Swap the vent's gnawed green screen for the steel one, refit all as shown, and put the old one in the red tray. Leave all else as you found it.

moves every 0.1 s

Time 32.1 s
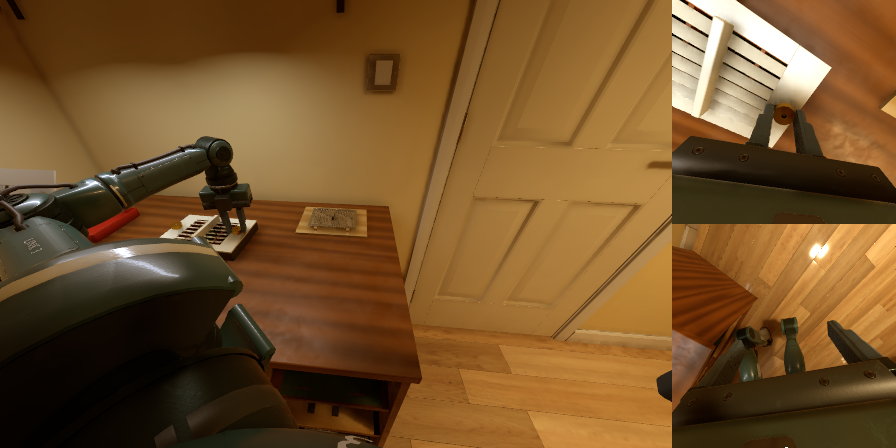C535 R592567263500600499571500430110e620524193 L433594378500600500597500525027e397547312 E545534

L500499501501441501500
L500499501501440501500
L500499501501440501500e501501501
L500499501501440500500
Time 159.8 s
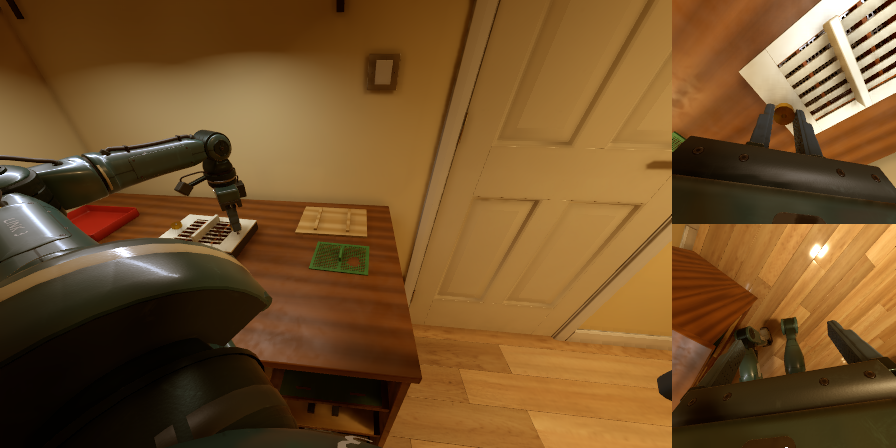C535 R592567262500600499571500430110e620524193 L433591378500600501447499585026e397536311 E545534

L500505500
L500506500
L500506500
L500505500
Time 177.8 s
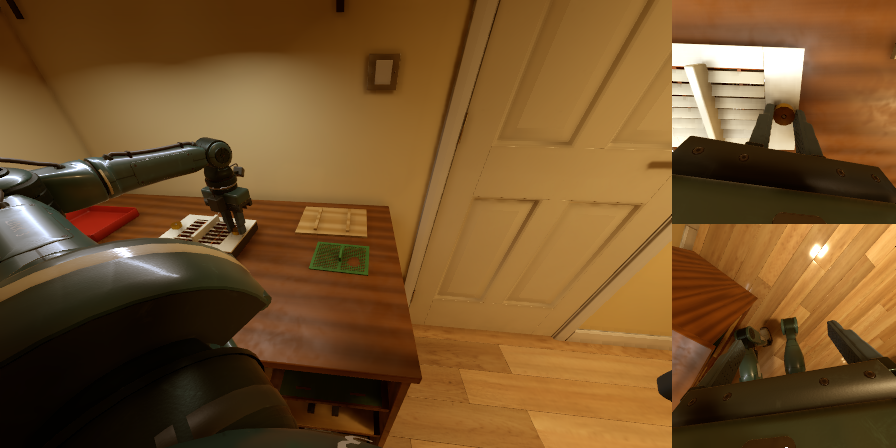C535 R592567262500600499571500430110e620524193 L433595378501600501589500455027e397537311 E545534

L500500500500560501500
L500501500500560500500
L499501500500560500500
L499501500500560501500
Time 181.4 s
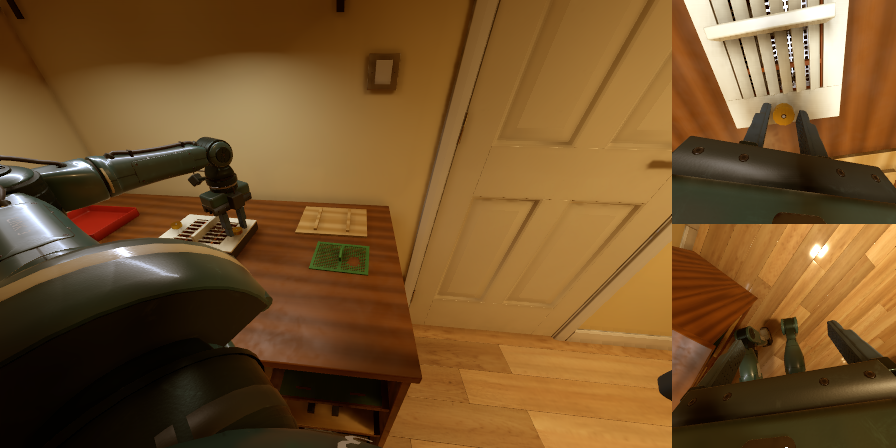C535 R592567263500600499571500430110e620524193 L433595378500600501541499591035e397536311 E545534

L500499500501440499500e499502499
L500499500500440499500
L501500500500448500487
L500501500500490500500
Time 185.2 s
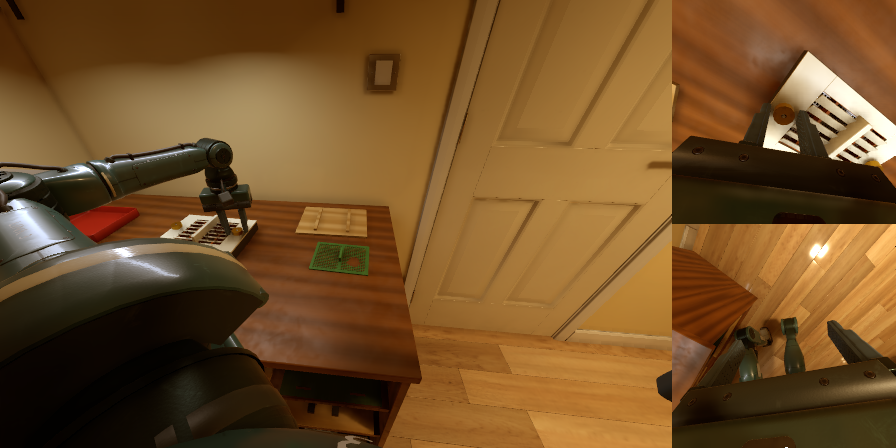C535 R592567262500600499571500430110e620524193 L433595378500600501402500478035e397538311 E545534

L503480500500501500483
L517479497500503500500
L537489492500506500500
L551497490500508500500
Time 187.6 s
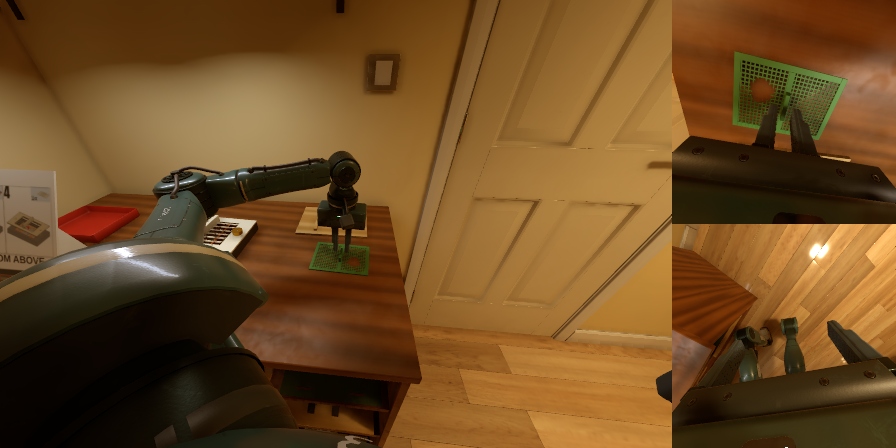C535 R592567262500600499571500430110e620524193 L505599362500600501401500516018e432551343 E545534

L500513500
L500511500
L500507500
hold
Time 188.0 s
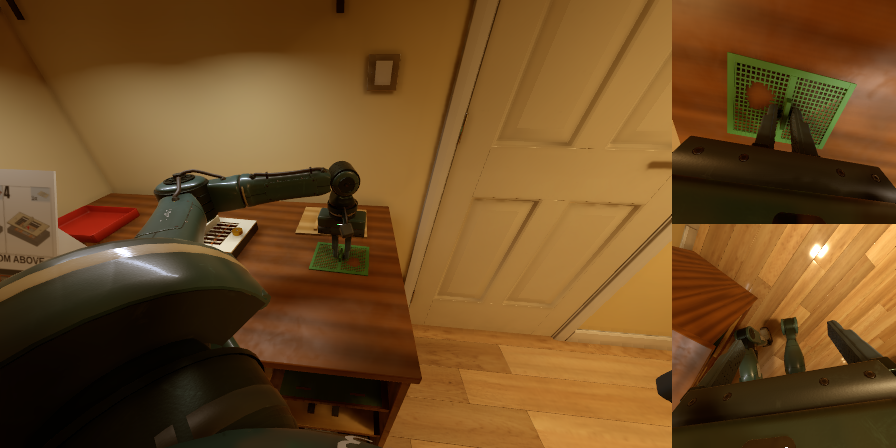C535 R592567262500600499571500430110e620524193 L506604362501600501401500516018e432552343 E545534

hold
L500500500500500500482
hold
hold
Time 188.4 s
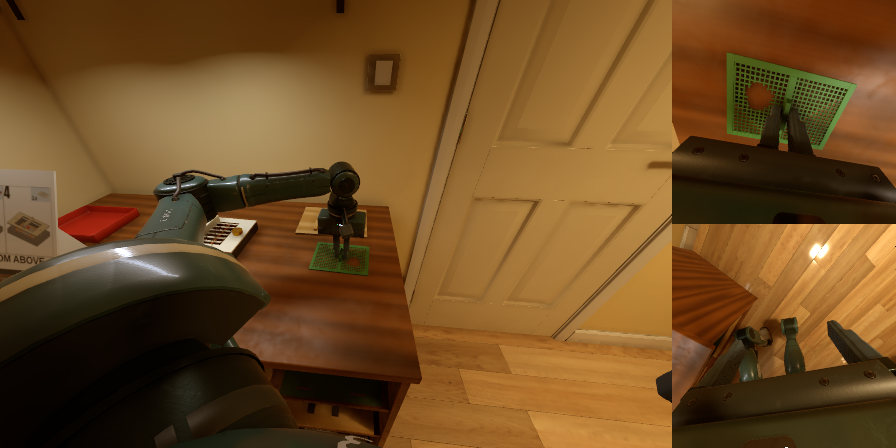C535 R592567262500600499571500430110e620524193 L506604362501600501401500516007e432552343 E545534

hold
L500499500
L500493500
L500486500
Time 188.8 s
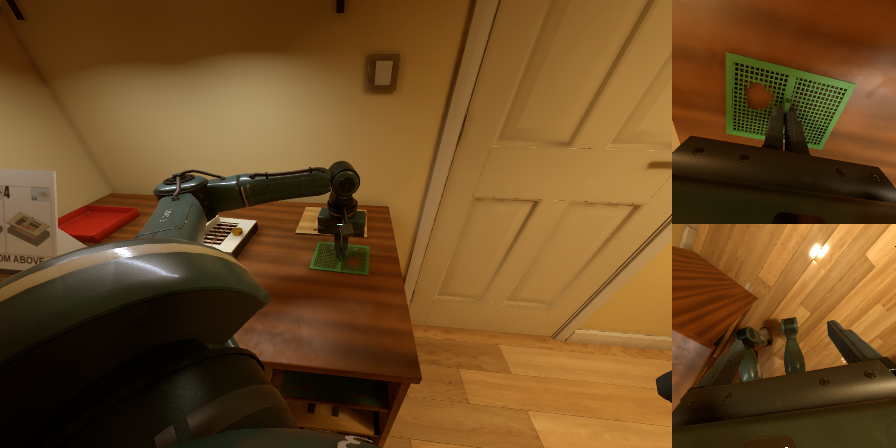C535 R592567262500600499571500430110e620524193 L505603362501600501401500516005e432552343 E545534

L500480500
L500478500
L500479500
L500482500
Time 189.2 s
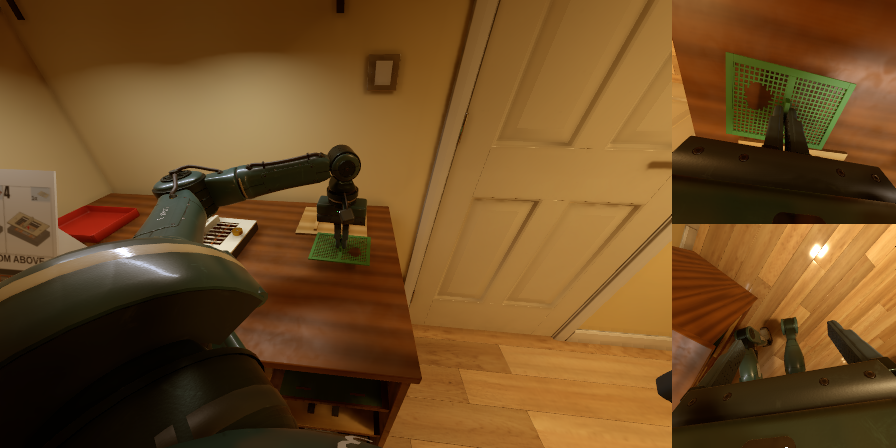C535 R592567263500600499571500430110e620524193 L505594362501600501401500516005e432550343 E545534

L500490500
hold
L500500500
hold
L500499500
L500495500
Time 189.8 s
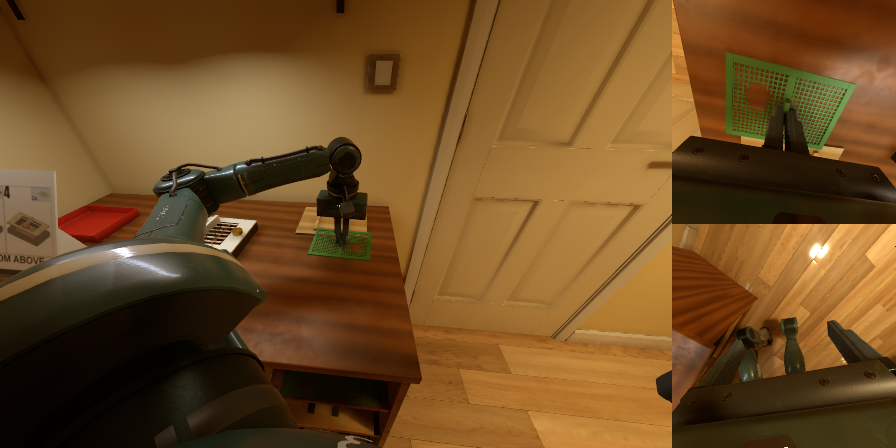C535 R592567263500600499571500430110e620524193 L505591362500600501401500516005e433550343 E545534

L500490500
L500488500
L500490500
L500494500
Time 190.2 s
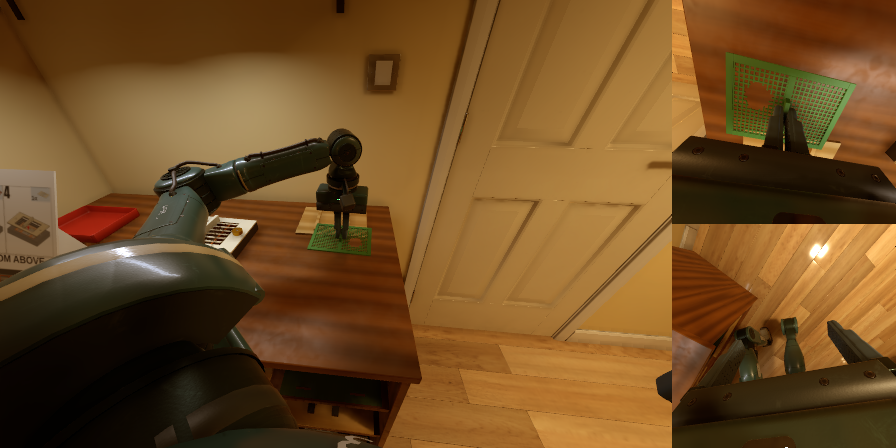C535 R592567263500600499571500430110e620524193 L505587362500600501401500516005e434549343 E545534

hold
hold
hold
R500499500 L500499500
R500495500e500495500 L500496500e500493500
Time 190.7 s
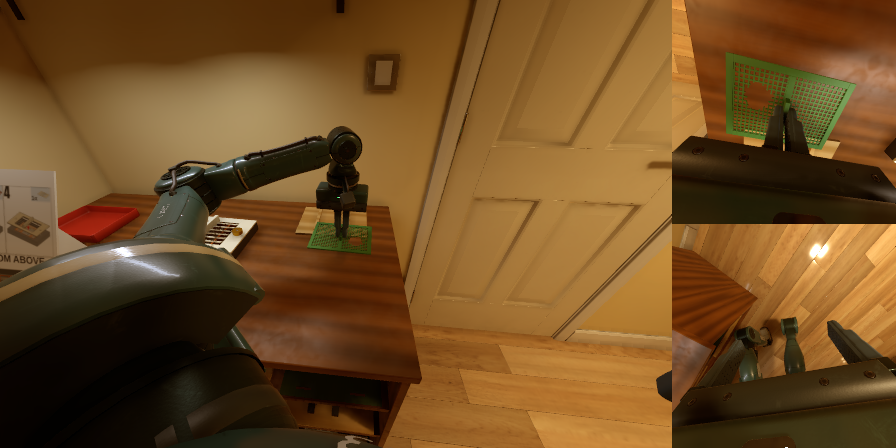C535 R592567262500600499571500430110e620524193 L505586362500600501401500516005e434549343 E545534

R500490500e500490500 L500490500e500488500
R500485500e500485500 L500485500e500484500
R500481500e500481500 L500481500e501481500
R500476500e500478500 L500476500e501478500
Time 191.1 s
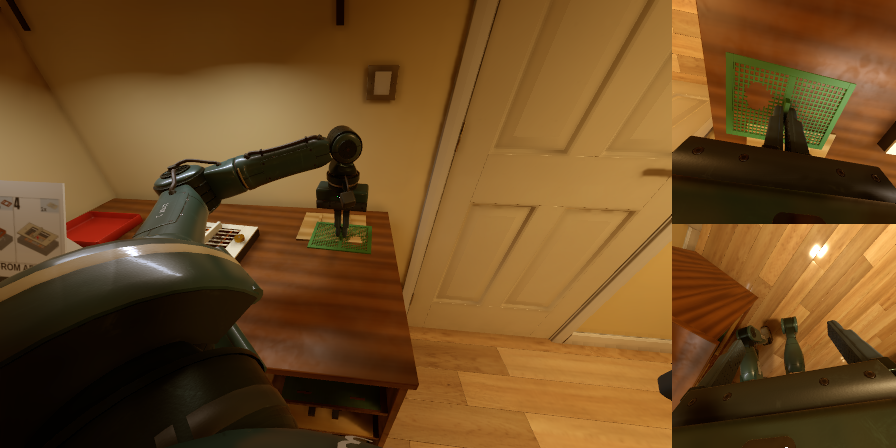C535 R592567262500600499571500430110e620525193 L505586362500600501401500516005e434549343 E545534

R500473500e499476501 L500472500e501477501
R500476500e499478500 L500476500e501479501
R500481500e500481500 L500481500e501481500
R500482500e501481500 L500482500e500481500
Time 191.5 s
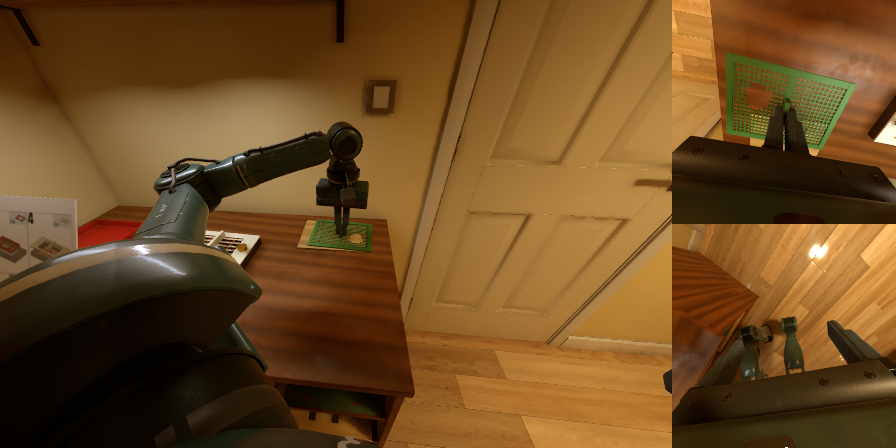C535 R592565263500600499571500430110e620524193 L505584362500600501401500516005e434549344 E545534

R500480500e500479500 L500480500e500479500
R500480500e500480500 L500480500e500479500
R500480500e500481500 L500479500e500480500
R500481500e500481500 L500480500e500481500
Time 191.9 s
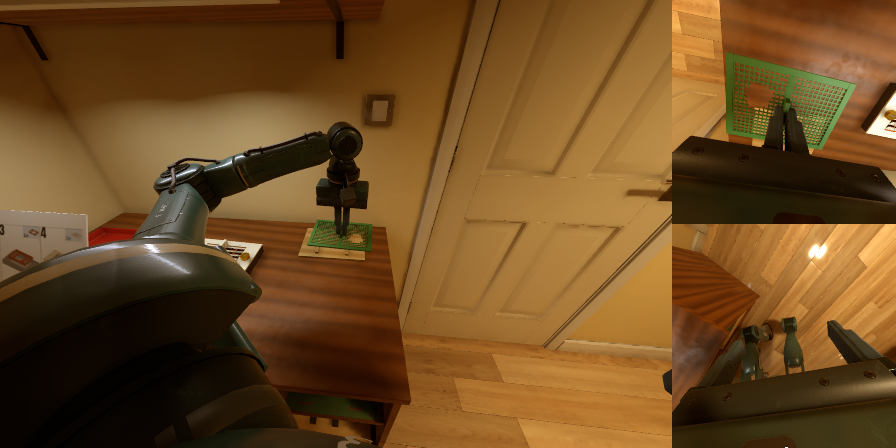C535 R592565263500600499571500430110e620524194 L505584362500600501401500516005e434548344 E545534

R500481500e500481500 L500481500e500481500
R500482500e500481500 L500482500e500481500
R500482500e500481500 L500482500e500481500
R500481500e500481500 L500481500e500481500
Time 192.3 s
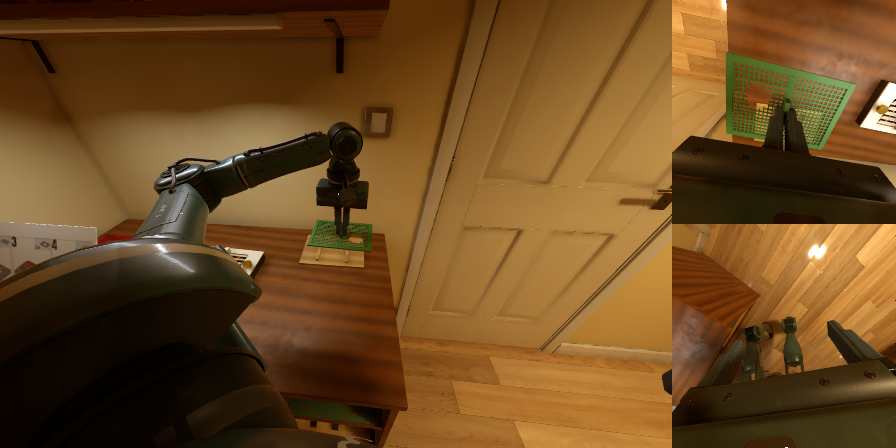C535 R592565263500600499571500430110e620524194 L505584362500600501401500516005e434549344 E545534

R500481500e500481500 L500481500e500481500
R500481500e500481500 L500481500e500481500
R500481500e500481500 L500481500e500481500
R500481500e500481500 L500481500e500481500
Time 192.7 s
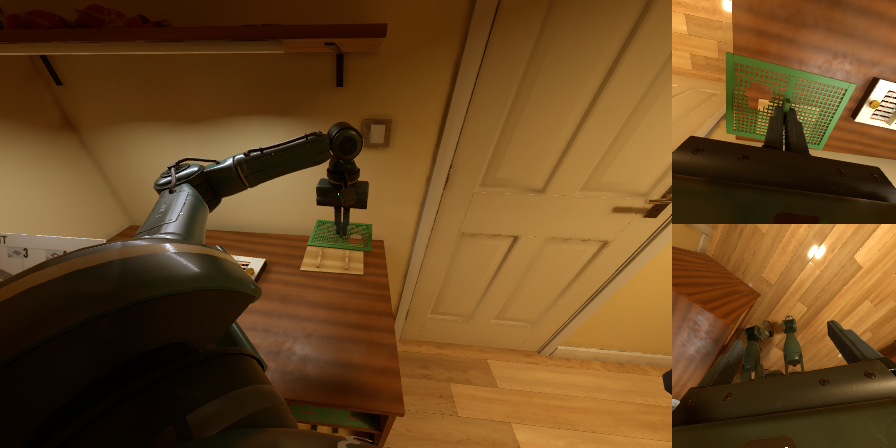C535 R592565263500600499571500430110e620524194 L505584362500600501401500516005e434548344 E545534

R500481500e500481500 L500481500e500481500
R500482500e500482500 L500482500e500481500
R500483500e500483500 L500483500e500482500
R500484500e500483500 L500483500e500483500
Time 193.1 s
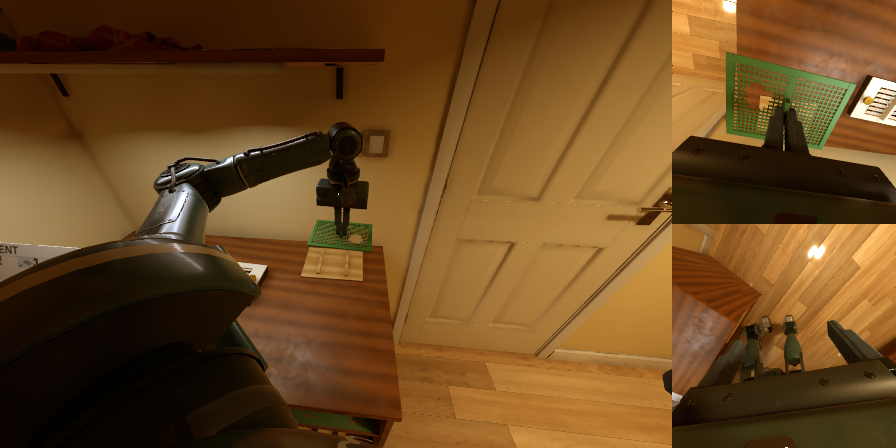C535 R592565263500600499571500430110e620524194 L506584362500600501401500516005e434548344 E545534

R500485500e501483500 L500485500e500483500
R500488500e501484499 L500489500e499484500
R500494500 L500494500e500489500
hold
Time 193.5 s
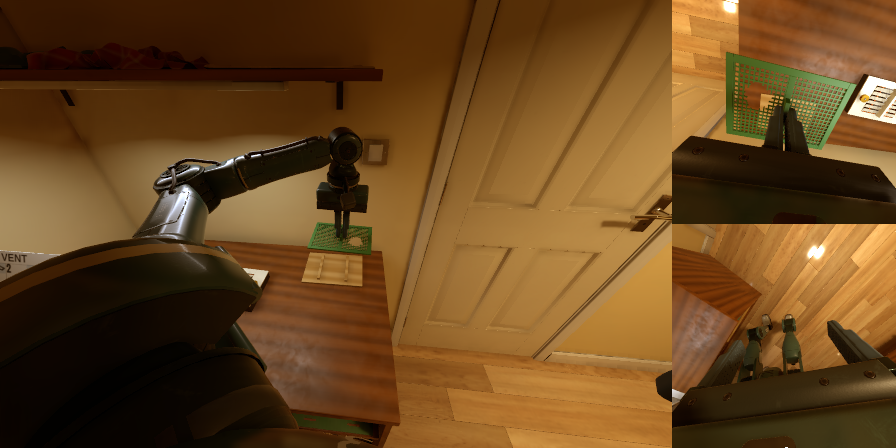C535 R592567263500600499571500430110e620524194 L506586362500600501401500516005e434548344 E545534

R500499500
hold
hold
hold
B499501500
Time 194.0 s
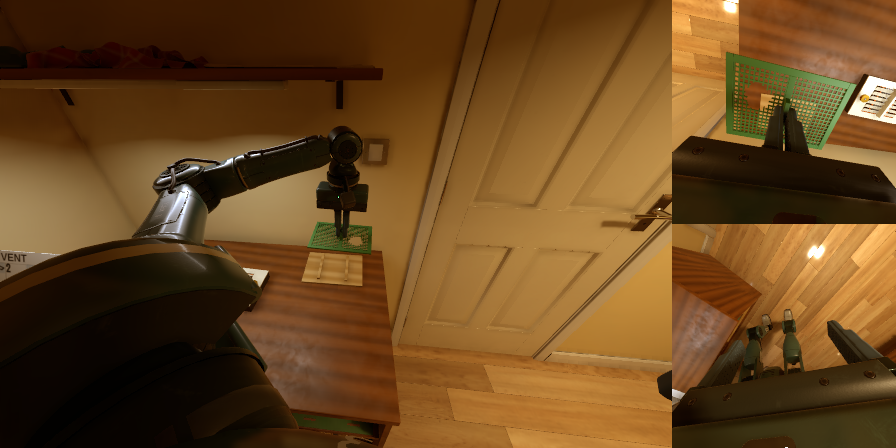C535 R592567263500600499571500430110e620524193 L506586362500600501401500516005e434548344 E545534

B498503500
B495506500
B492509500
B489513499
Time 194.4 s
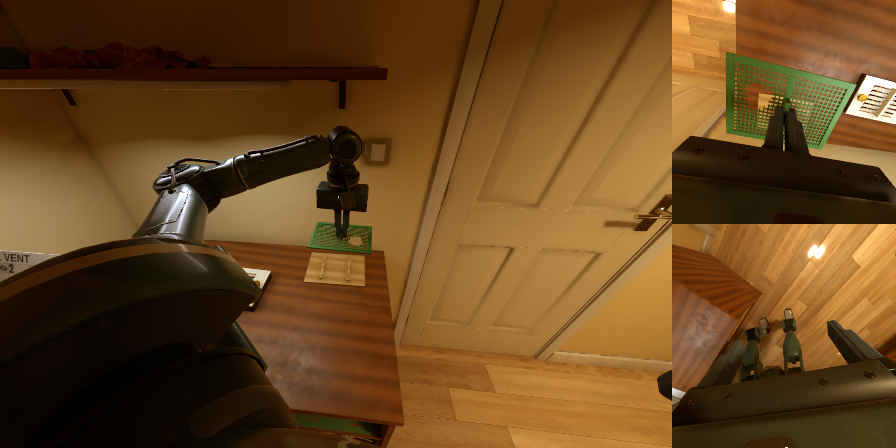C535 R592567263500600499571500430110e620524193 L505586362500600501401500516005e433547343 E545534

B486516499
B483519499
B481522499
B479525499
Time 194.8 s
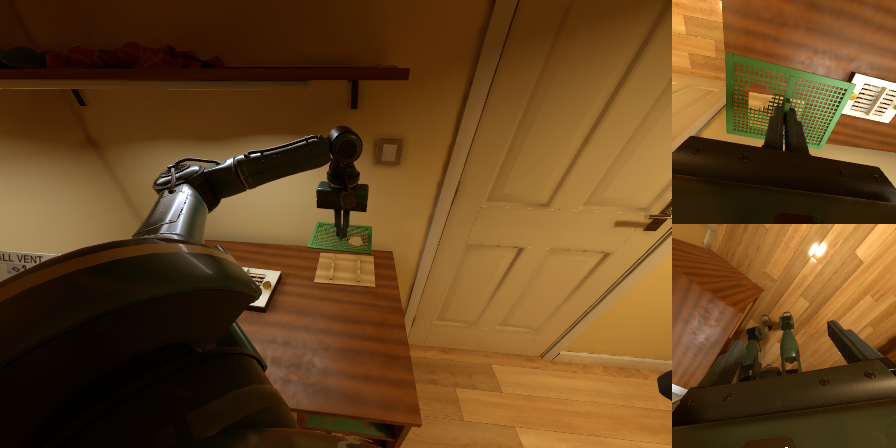C535 R592567263500600499571500430110e618524193 L505586362500600501401500516005e432548344 E545534

B477527499
B475529499
B473531499
B471533499
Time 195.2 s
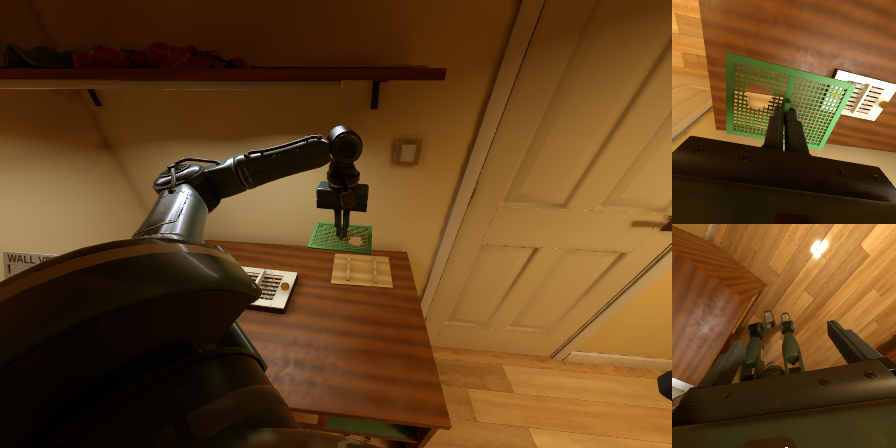C535 R592567263500600499571500430110e617524194 L505586362500600501401500516005e431548344 E545534

B470535499
B469536499
B468537499
B467539498
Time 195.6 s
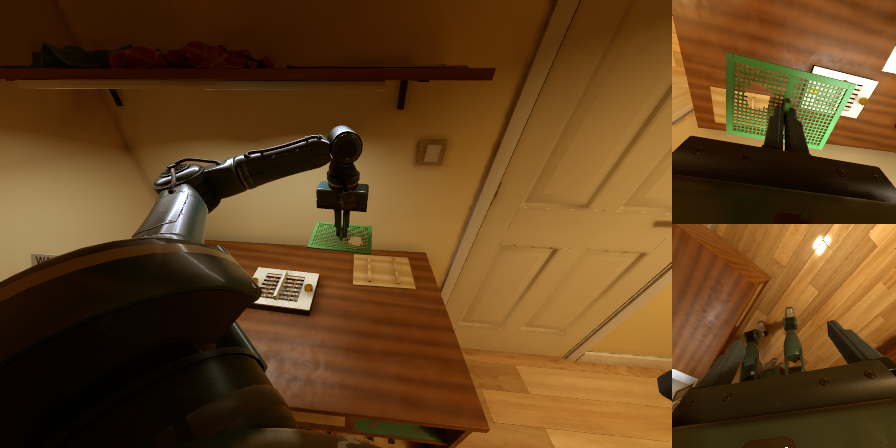C535 R592567263500600499571500430110e620524193 L505586362500600501401500516005e433548343 E545534

B466539498
B466539498
B466539499
B467539499
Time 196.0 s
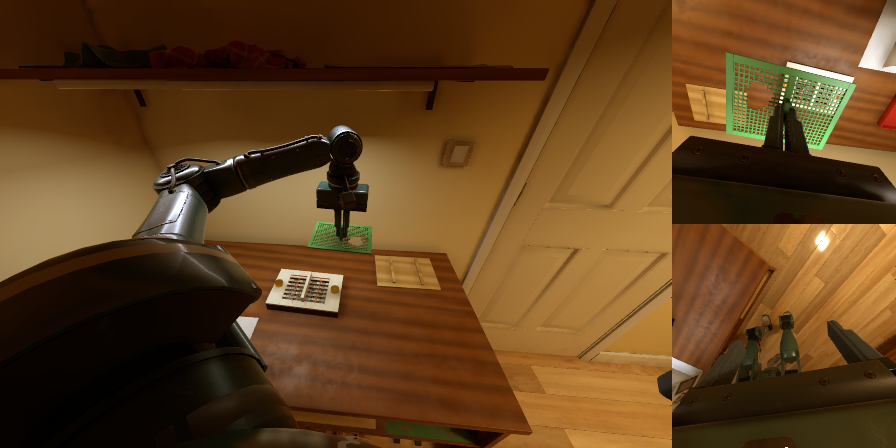C535 R592567263500600499571500430110e620524193 L505586362500600501401500516005e434548344 E545534

B467539499
B467538498
B468537498
B470535499
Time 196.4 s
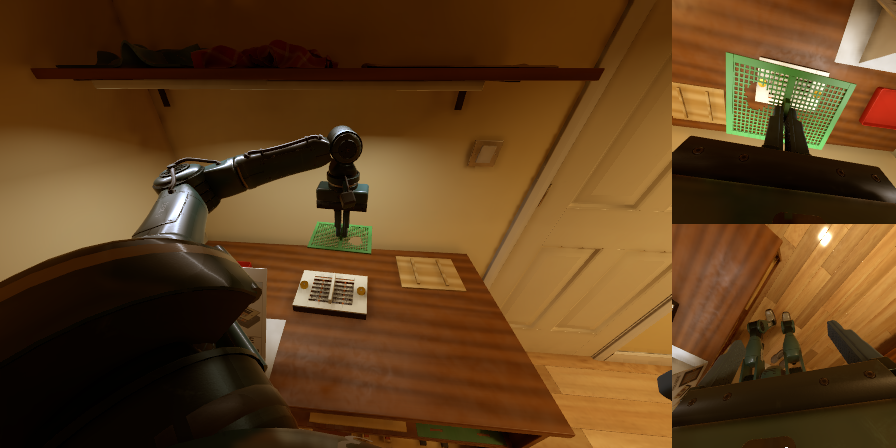C535 R592567263500600499571500430110e617524193 L506586362501600501401500516005e431548344 E545534

B471534499
B472532499
B474530499
B476528499
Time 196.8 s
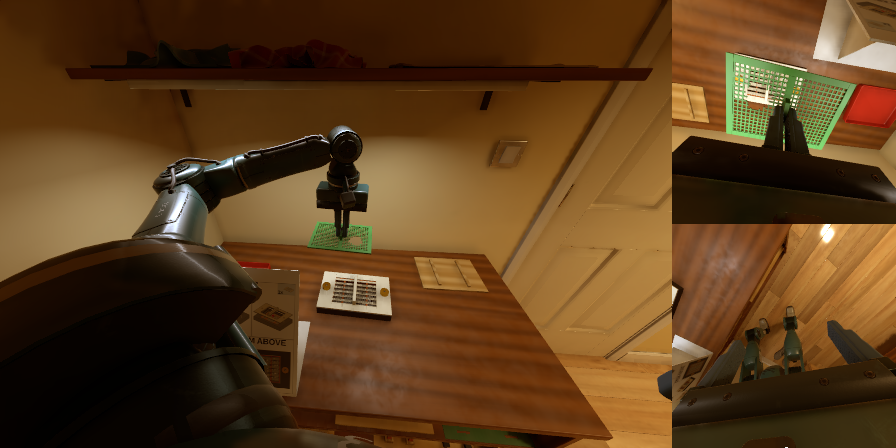C535 R592567263500600499571500430110e620524193 L506586362501600501401500516005e434548344 E545534

B479525499
B481522499
B483520499
B485517499
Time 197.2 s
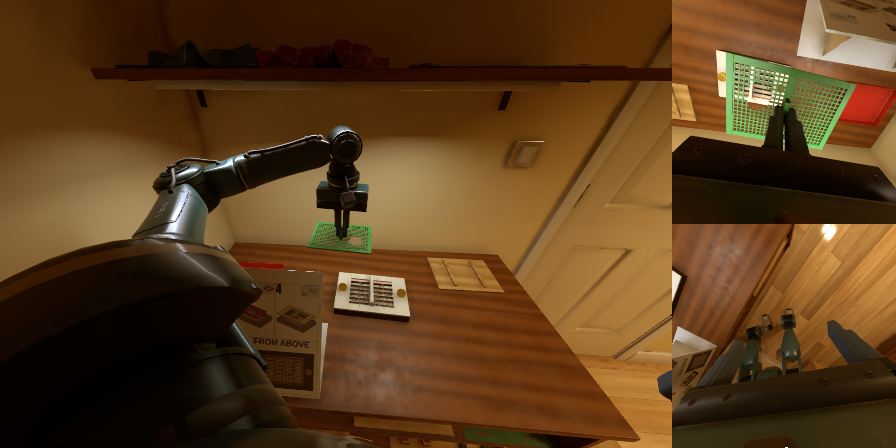C535 R592567263500600499571500430110e620524193 L506586362501600501401500516005e434548344 E545534

B488514500
B491511500
B493508500
B496504500
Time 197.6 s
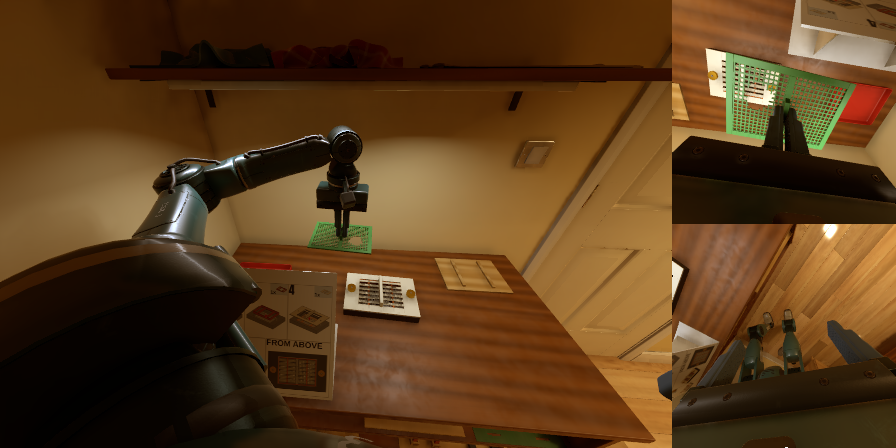C535 R592567263500600499571500430110e620524193 L506586362501600501401500516005e434547343 E545534

hold
hold
hold
hold
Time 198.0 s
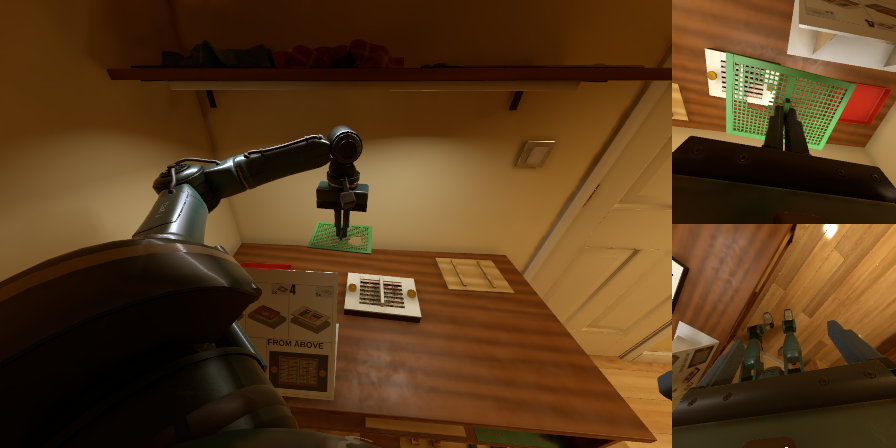C535 R592567263500600499571500430110e620524193 L505586362500600501401500516005e433548343 E545534

hold
L491507503
L481515507
L471523510500499500500
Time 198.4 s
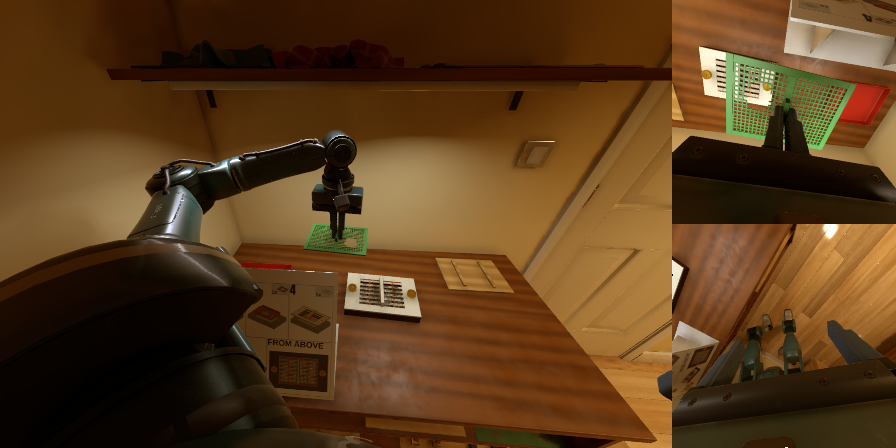C535 R592567263500600499571500430110e620524193 L501589364500600501401500516005e430548342 E545534

L465527512500498500500
L462529513
L461529514500499500500
L461530514500499500500
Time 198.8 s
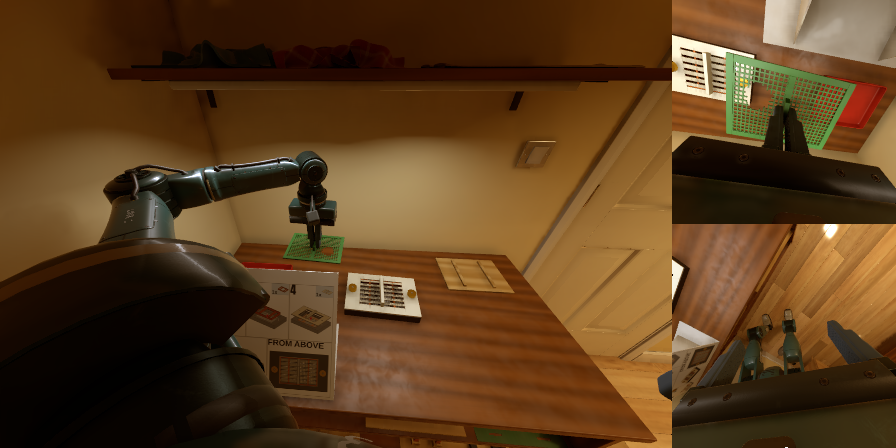C535 R592567263500600499571500430110e620524193 L486602370501600501401500514005e418547335 E545534

L462530514
L462529513500498500500
L462529513
L462529514
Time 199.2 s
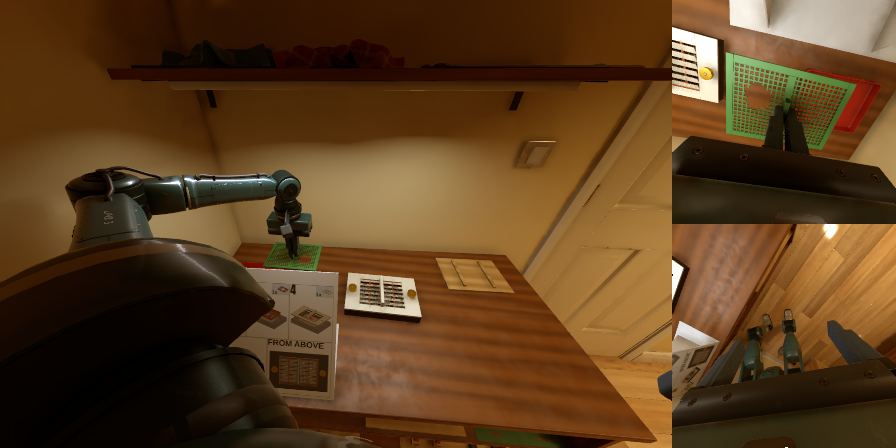C535 R592567263500600499571500430110e620524193 L471613375501600500401501512005e411545329 E545534

L462529514501499500500
L461530514
L461530513500498500500
L462530513
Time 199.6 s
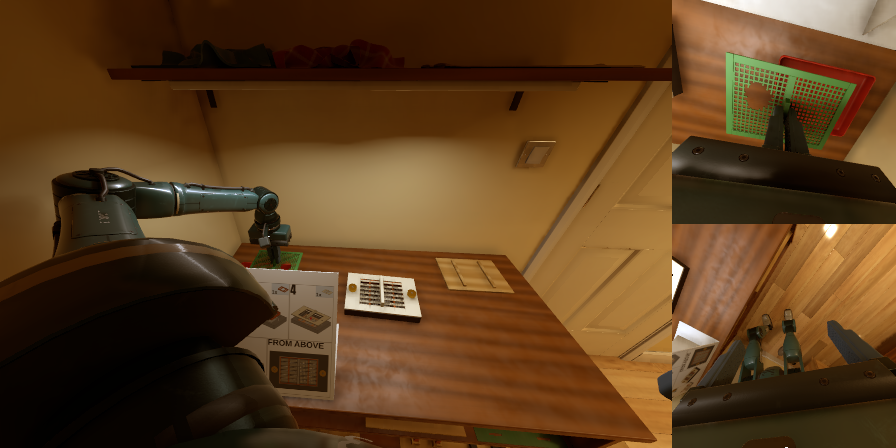C535 R592567263500600499571500430110e620524193 L455627381501600501401501510005e409544327 E545534

L462529514
L465530513501499501500
L470531511
L482528506
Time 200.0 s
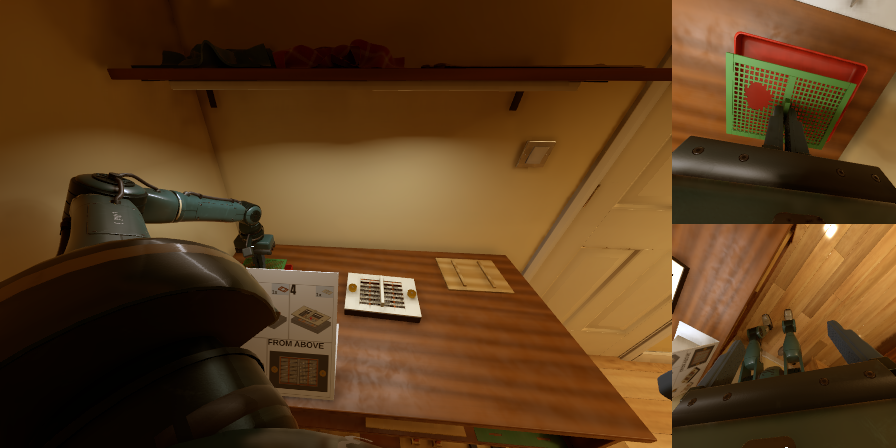C535 R592567263500600499571500430110e620524193 L439640387500600500400500508005e411547329 E545534

L494522502
L499512500
hold
hold
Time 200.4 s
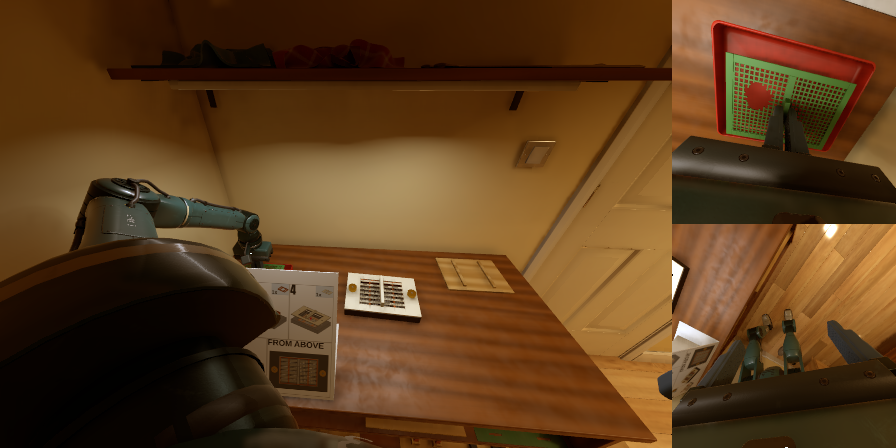C535 R592567263500600499571500430110e620524193 L436648388500600501400500508005e413549330 E545534

hold
L500508498
L499516496
L499519497500499500500
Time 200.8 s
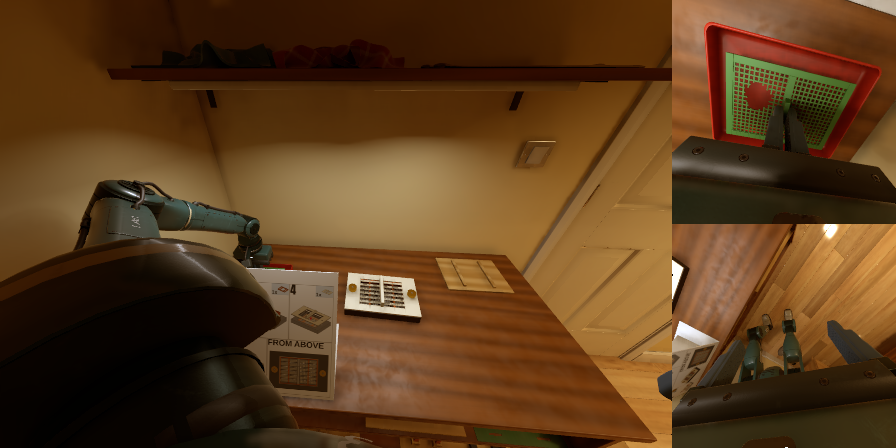C535 R592567263500600499571500430110e620524193 L436651387500600501400500508005e413550331 E545534

L499517499
L500510500
L500504500
hold
hold
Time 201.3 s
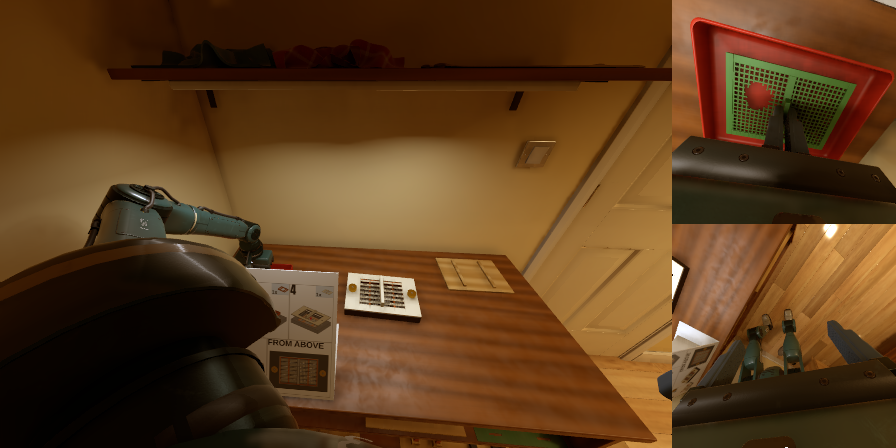C535 R592567263500600499571500430110e620524193 L435656387500600501400500507005e415552332 E545534

hold
L500501500
L500504500
L500505500
L500505500
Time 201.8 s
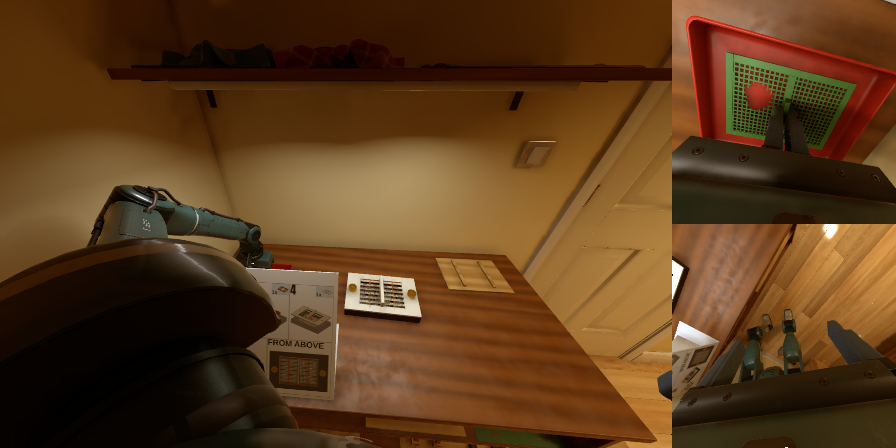C535 R592567263500600499571500430110e620524193 L435657387500600501400500507005e416553332 E545534

L500505500
L500505500
L500499500
hold
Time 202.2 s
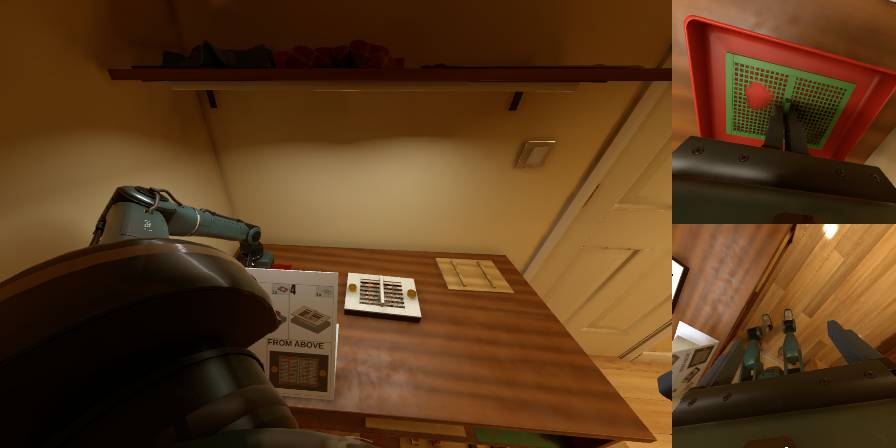C535 R592567263500600499571500430110e620524193 L435658387500600501400500507005e416553332 E545534

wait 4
L500500500500500500512
hold
hold
hold
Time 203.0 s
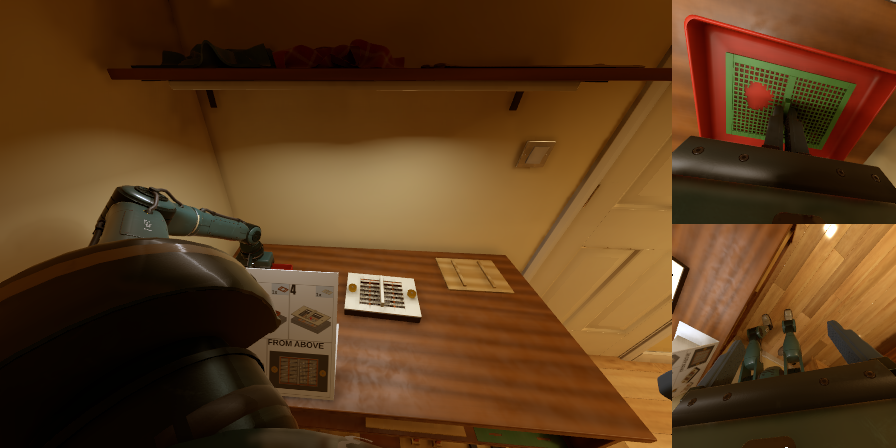C535 R592567263500600499571500430110e620524193 L435658387500600501400500507005e416553332 E545534

hold
hold
hold
hold
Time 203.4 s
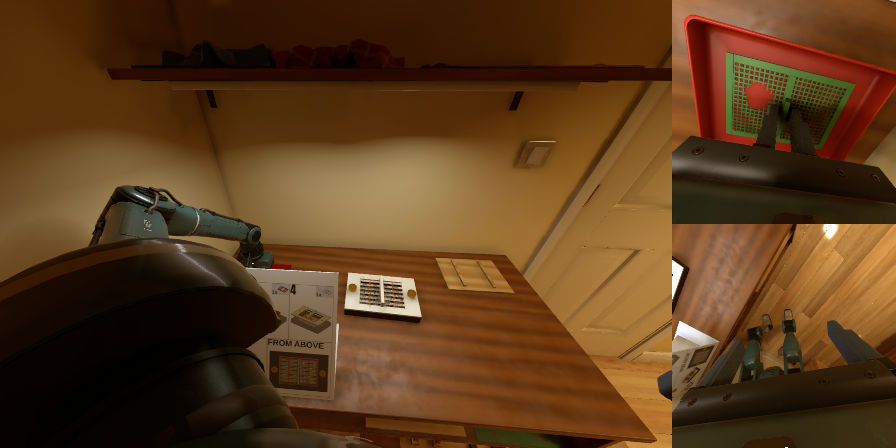C535 R592567263500600499571500430110e620524193 L435658387500600501400500507017e416553332 E545534

L500496500
L500484500
L500470500
L501457499
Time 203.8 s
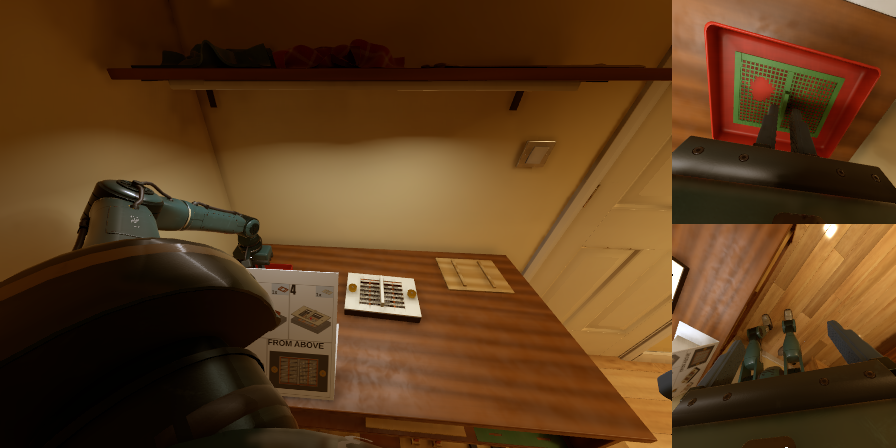C535 R592567263500600499571500430110e620524193 L435649387500600501400500507017e413550331 E545534

L502450495
L503449489
L504455484499500499533
L504466484
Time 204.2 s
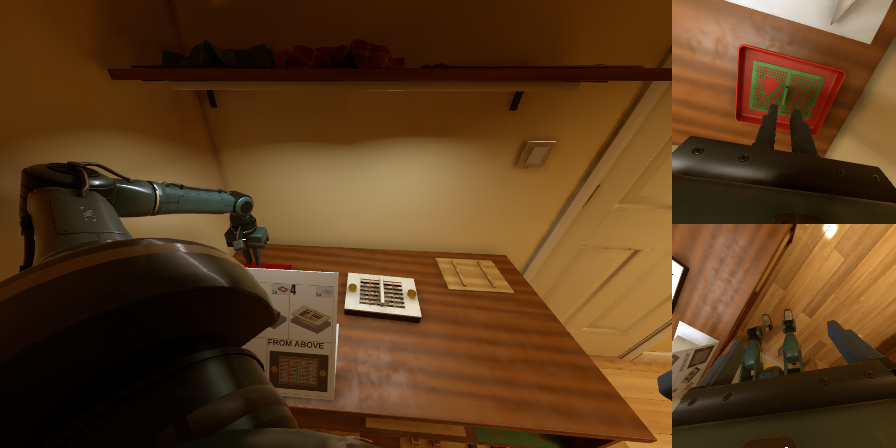C535 R592567263500600499571500430110e620524193 L436630383500600501400500507018e405540323 E545534

L503478488
hold
L500498499
hold
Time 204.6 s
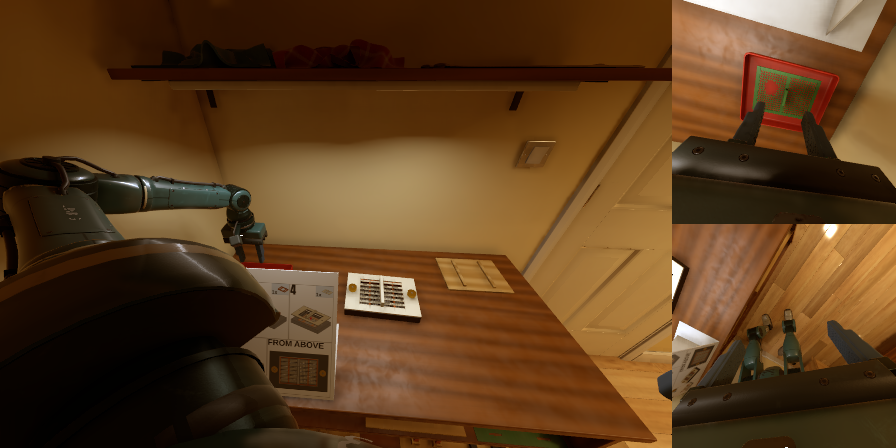C535 R592567263500600499571500430110e620524193 L437624379501600501400501507050e403537319 E545534

hold
hold
hold
hold
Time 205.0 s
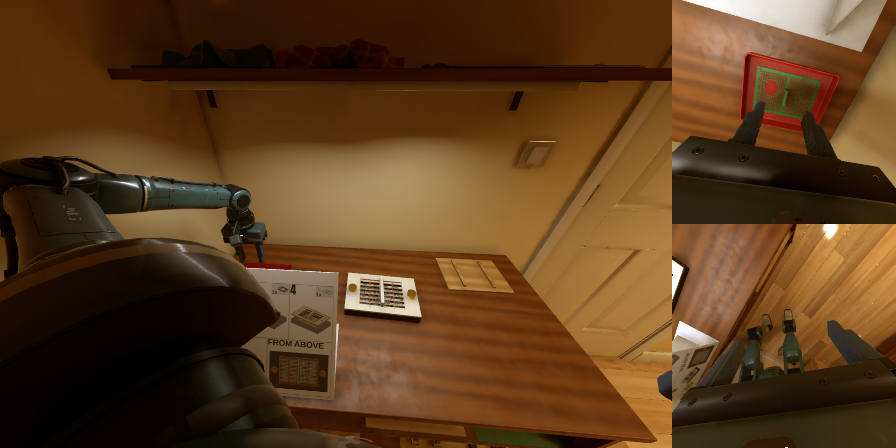C535 R592567263500600499571500430110e620524193 L437624379501600500400501507050e403537319 E545534

hold
hold
hold
hold
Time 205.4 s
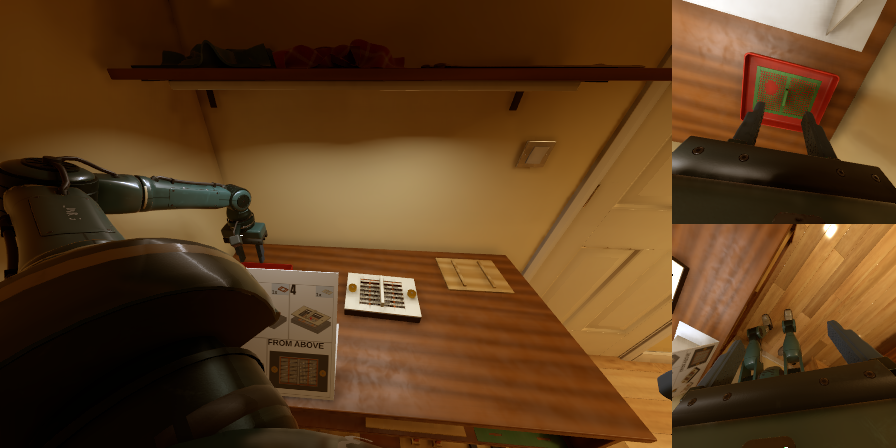C535 R592567263500600499571500430110e620524193 L437624379501600500400501507050e403537319 E545534

done
